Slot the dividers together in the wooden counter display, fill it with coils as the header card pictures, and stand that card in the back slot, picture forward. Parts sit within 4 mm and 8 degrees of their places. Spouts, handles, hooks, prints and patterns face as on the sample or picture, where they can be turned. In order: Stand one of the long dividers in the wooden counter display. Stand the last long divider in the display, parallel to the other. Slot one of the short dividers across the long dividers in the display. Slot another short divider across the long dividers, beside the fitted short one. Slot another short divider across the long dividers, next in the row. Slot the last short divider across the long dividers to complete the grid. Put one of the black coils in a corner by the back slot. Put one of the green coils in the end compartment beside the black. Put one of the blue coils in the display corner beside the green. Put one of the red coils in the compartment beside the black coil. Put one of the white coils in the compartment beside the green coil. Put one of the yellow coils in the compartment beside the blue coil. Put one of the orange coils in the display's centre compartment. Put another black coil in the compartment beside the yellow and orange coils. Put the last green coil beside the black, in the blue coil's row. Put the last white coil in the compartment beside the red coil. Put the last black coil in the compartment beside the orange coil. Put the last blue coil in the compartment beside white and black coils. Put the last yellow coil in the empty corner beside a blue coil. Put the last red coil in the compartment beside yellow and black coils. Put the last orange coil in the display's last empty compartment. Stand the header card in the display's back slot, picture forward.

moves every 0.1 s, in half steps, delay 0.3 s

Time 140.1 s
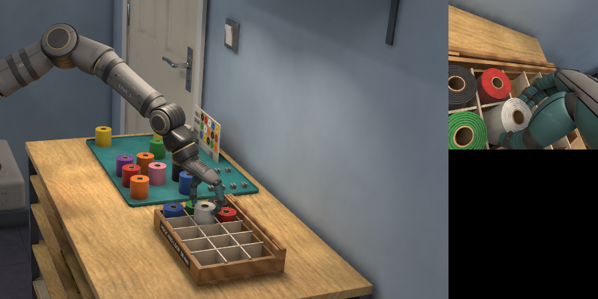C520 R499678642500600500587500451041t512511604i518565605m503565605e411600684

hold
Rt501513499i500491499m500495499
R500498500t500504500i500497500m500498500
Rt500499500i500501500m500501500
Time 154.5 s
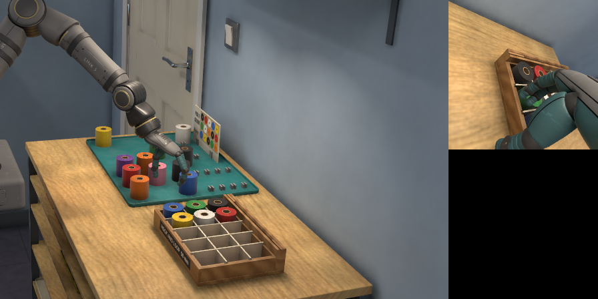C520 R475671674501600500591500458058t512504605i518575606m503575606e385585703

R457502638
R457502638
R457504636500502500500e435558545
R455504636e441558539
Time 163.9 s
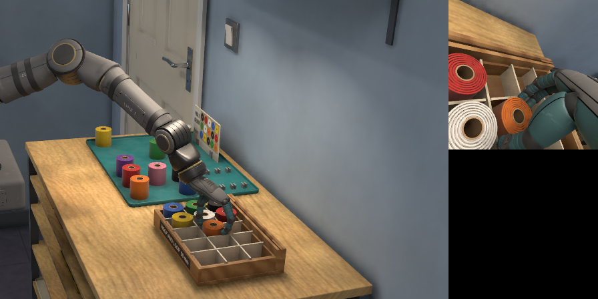C520 R504681629500600500589500455050t512507605i518570605m503570605e416605674

R475462603
R471482626e456474591
R468494633
R467500636m501500500
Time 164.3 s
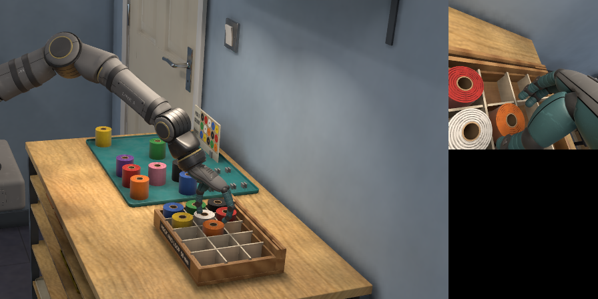C520 R503673633500600500589500455056t513505605i518574605m503574605e413601677

R467502636
R467504637
R467504638
R467502638
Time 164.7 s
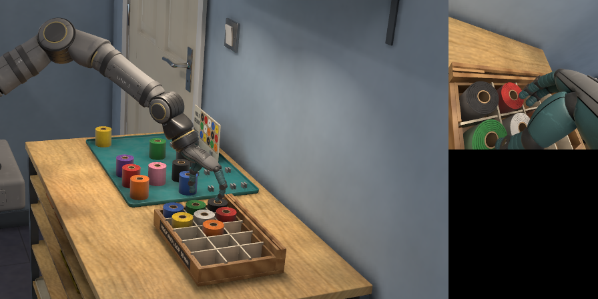C520 R498671654501600500589500455058t513504605i518574605m503574605e406597692

R465502636
R467502636e445530569
R467502636e446536565
R467502636e448538558
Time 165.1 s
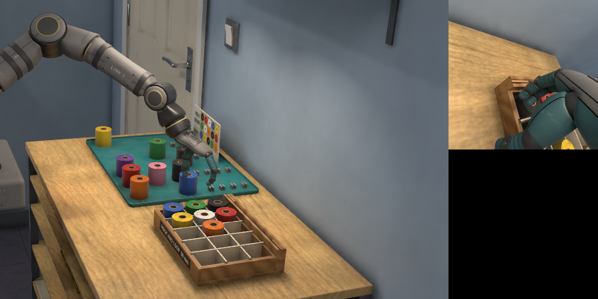C520 R492672681501600500589500455058t513504605i518574605m504574605e394599709

R467502636e451538551
R466504634
R471510618
R478524590
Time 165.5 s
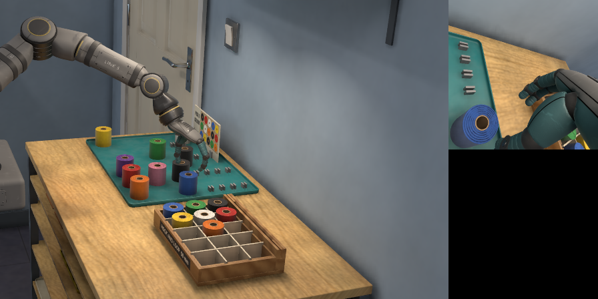C520 R487672701500600500589500455058t513504605i518574605m504574605e387603717

R488528554
R495520524
hold
hold
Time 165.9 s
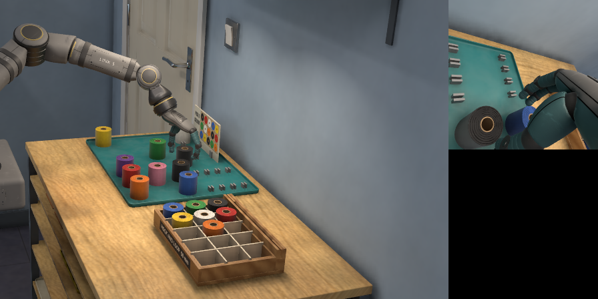C520 R481675723500600500589500455058t513504605i518575605m504574605e380611724

hold
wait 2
R501500498
hold
R501500498
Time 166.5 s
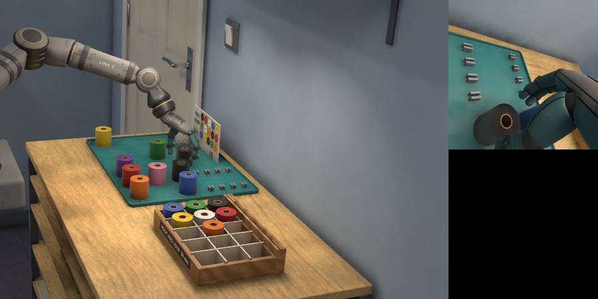C520 R481676725500600500589500455058t513504605i518575605m504574605e380611724

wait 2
R501512498
R500526498t500503500i500497500m500497500
R500536498498498500500t500505500i500495500m500495500
R500536498m500495500
R500526498t500505500i500495500m500495500
Rt500504500i500495500m500495500
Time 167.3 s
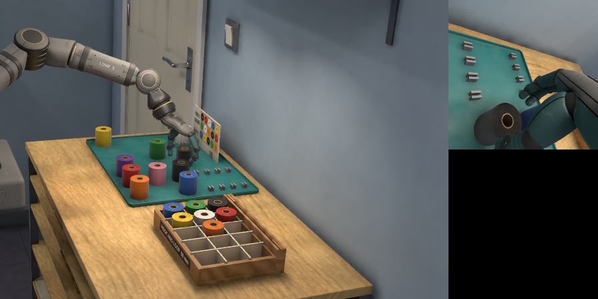C520 R481679724500600500589500455055t513505605i518573605m504573605e381613725

Rt500504500i500495500m500495500
Rt500499500i499500500m500495500
Rt500504500i500498500m500499500
Rt500511499i500494499m500498499
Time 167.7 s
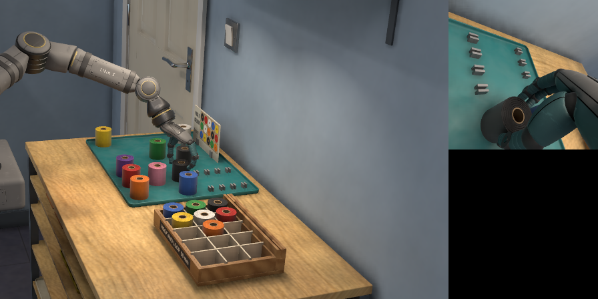C520 R481683724500600499590500456045t513510605i518568605m504567606e381614725

Rt501518498i500490499m500497499
Ri499490498m500495498
Rt501518497i499488498m500493498
R501496498t501517497
R501474498m500494499
R502446491
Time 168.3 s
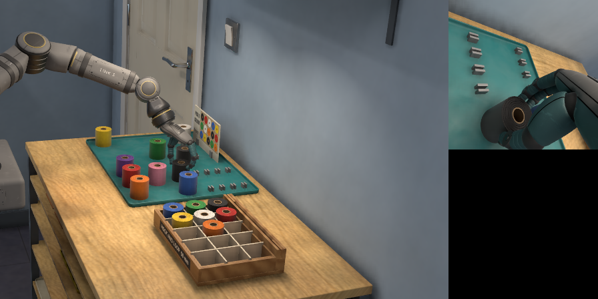C520 R481683724500600499590500456042t513511605i518566605m504565605e381614725

R504418472
R505406445500502502500e495446479
R510420413e502446473
R512446388
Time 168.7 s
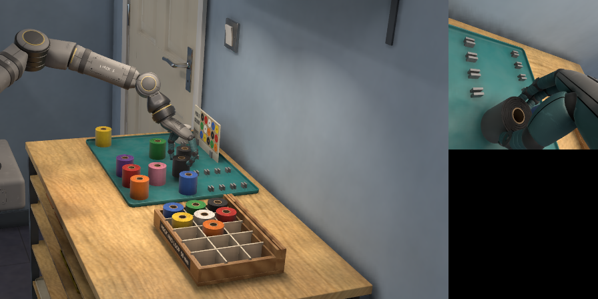C520 R481678724500600499590500456042t513511604i518566605m503565605e381612724

R514472371500502500500
R515488365
R516494362
R516496362500502500500
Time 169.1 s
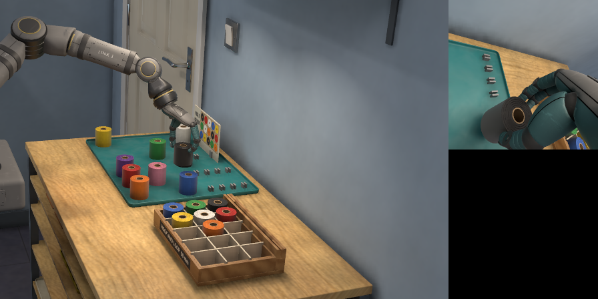C520 R483665707499600500589500455042t513511604i518566605m503565605e382601719

R514496363
R514496363500502500500
R514496363500502500500e543476438
R516496362
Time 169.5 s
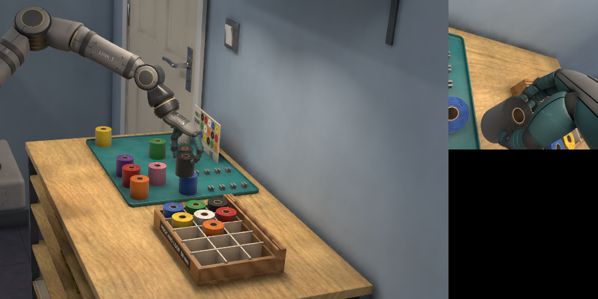C520 R485665687500600500589500454042t513511604i517566605m503565605e386596712

R516496362500502500500
R515496365500502498500
R514496363
R515496365500502500500
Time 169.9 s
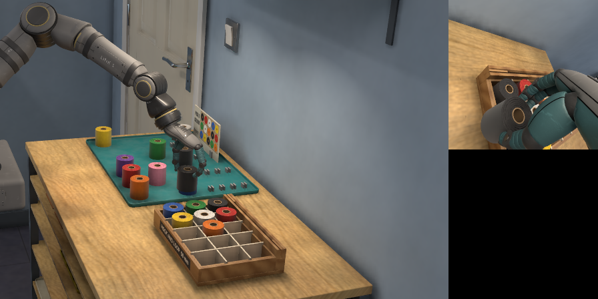C520 R488664661499600500588501453042t513511604i517566605m503565605e395590698

R515496365500502500500
R514498371
R510510397500502500500
R507524428
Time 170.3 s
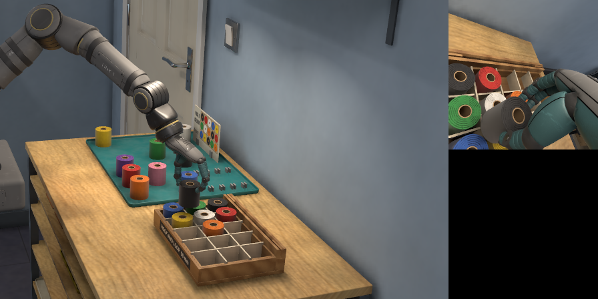C520 R490664641500600500588500452042t513511604i517566605m503565605e401589688

R503524462
hold
R501504496
hold
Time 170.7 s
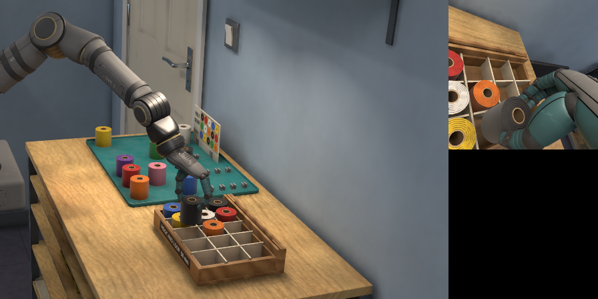C520 R492666624499600500588501452042t513511604i517566605m503565605e407592675

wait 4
R500498502
R499498504
hold
R500500502
hold
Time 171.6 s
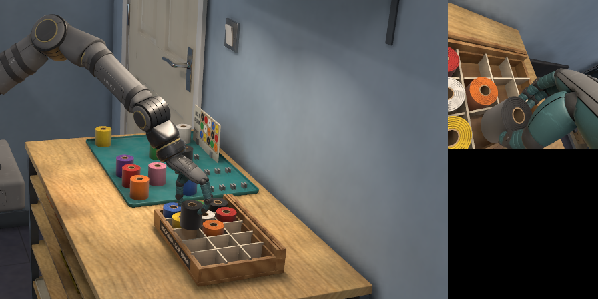C520 R492667623500600500587501452042t513511604i517566605m503565605e408592675

hold
hold
R500506500
R500516500
R500528498
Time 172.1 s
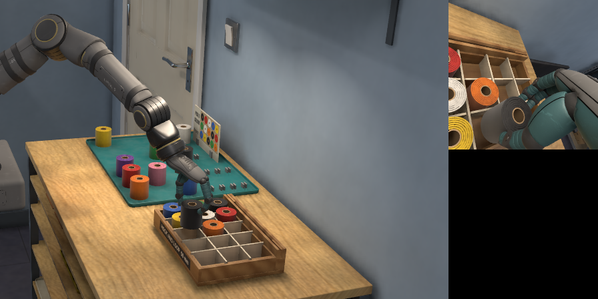C520 R492667623500600500587501452042t513511604i517566605m503565605e407592675

R500536498
R500544500
R500552500e514520499
R500552500
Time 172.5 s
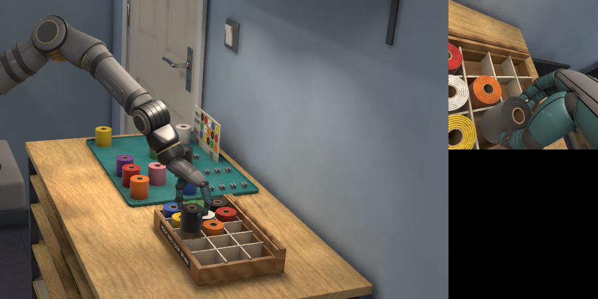C520 R492670623500600500587500452042t513511604i517566605m503565605e408592675

R500546500
R500530500
R500516500500500498500
hold
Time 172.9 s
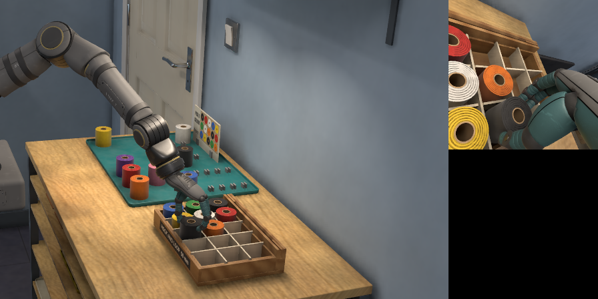C520 R492678623499600500587501452042t513511604i517566605m503565605e410595674

hold
hold
hold
R500498500t500513498i500491499m500496499
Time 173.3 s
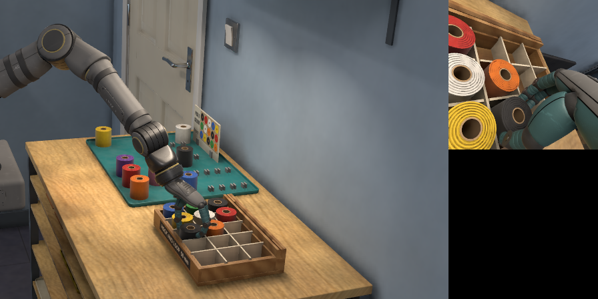C520 R492681623500600500587500451042t513511604i517566605m503565605e411596673

Rt500504500i500497500m500498500
Rt500499500i500501500m500501500
Rt500499500i500501500m500501500
Rt500499500i500502500m500502500
Rt500498500i500502500m500503500
Rt500497500i500503500m500503500
Rt500498500m500503500
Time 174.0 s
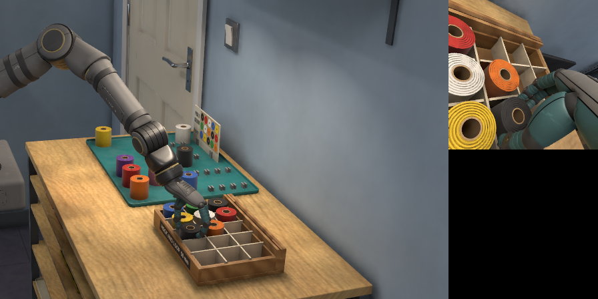C520 R492681623500600500587500452048t512508605i518569605m503568605e411596673

R500484502
R500460502
R495442524t500497500i500504500m500504500
R486444561m500504500
R479460600
R474480623
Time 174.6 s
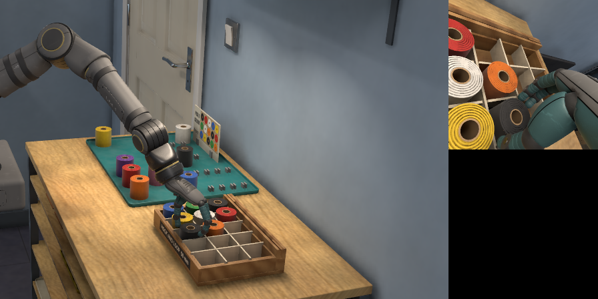C520 R492679624500600500588500452051t512507605i518571605m503570605e410596673

R472492632
R471500635500498502500
R471502635
R469502635e446512591
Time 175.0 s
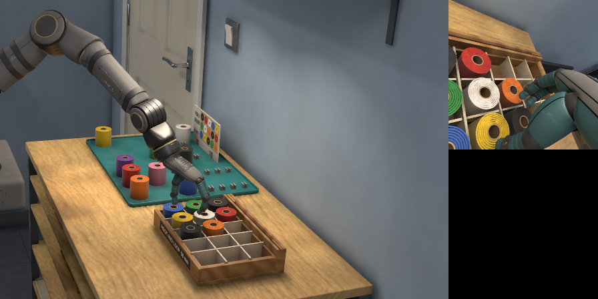C520 R488671640501600500587500452057t512504605i518574605m503574605e402590687

R471502635
R471502637500498500500
R471502637
R471502635
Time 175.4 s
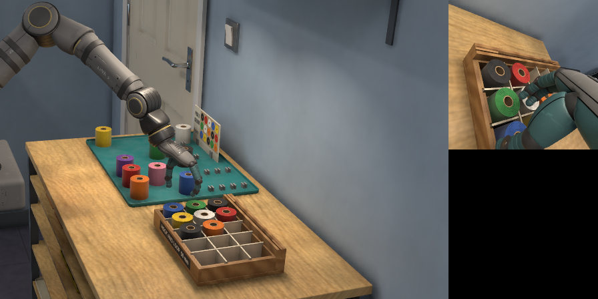C520 R484671660500600500588500452057t512504605i518574605m503574605e395589698

R471502635
R471502635500498500500
R471502635
R471502635e446548550
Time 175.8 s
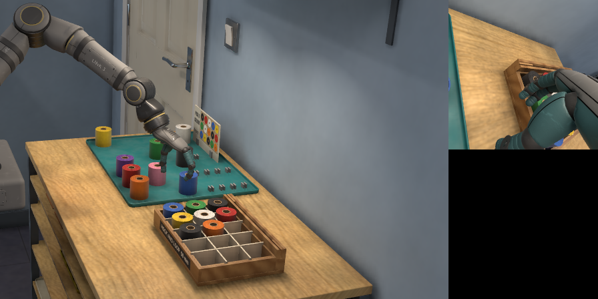C520 R479672683500600500588500453057t512504605i518574605m503574605e385594712

R473502634e451552545
R471502637
R473502634500498500500
R471502635
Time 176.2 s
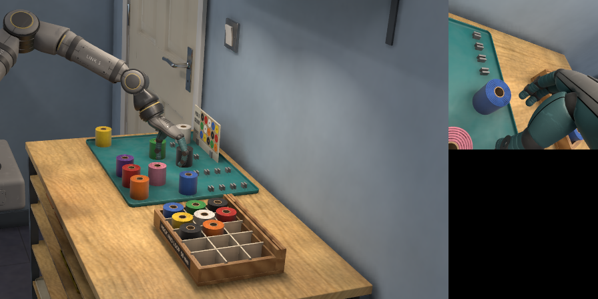C520 R474672705500600500589500454058t512504605i518574605m503574605e375601721

R472502632
R471502635
R472502632500498502500
R472502632
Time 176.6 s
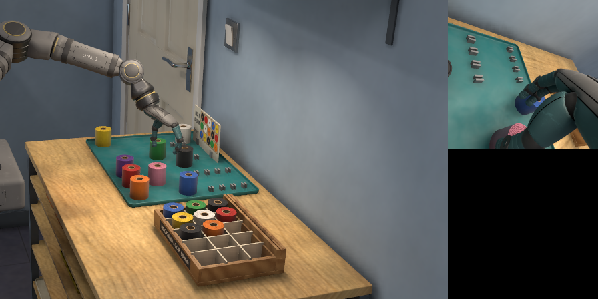C520 R468672732500600500589499454058t512504605i518574605m503574605e368611728

R476508615e522546507
R482522587
R488528552
hold
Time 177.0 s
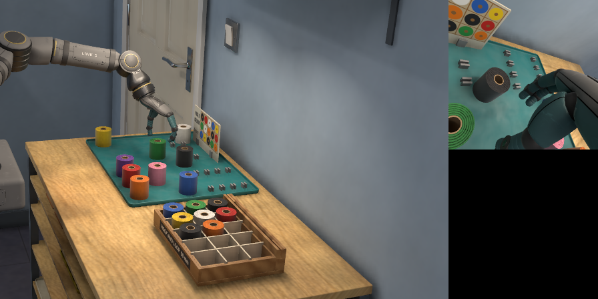C520 R463673754500600499589500455058t512504605i518574605m503574605e369618729

hold
R500500500
hold
hold
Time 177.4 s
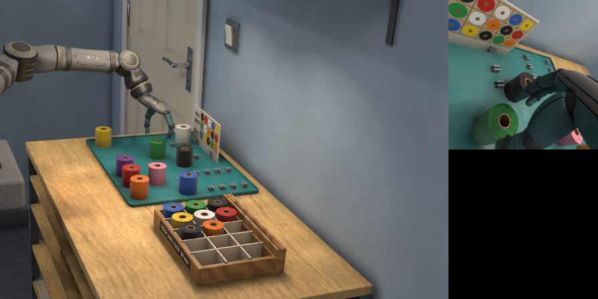C520 R461676763500600499589500455058t512504605i518574605m503574605e371622730

hold
hold
R503498497
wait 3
R501514496
R501526496t500503500i500497500m500497500
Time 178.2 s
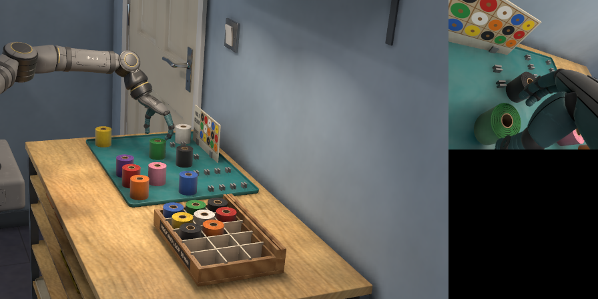C520 R461677763500600500589500455058t512504605i518574605m503574605e372622730

R501536496t500505500i500495500m500495500
R501534498i500495500m500495500
R501524498t500504500i500495500m500495500
Rt500504500i500495500m500495500
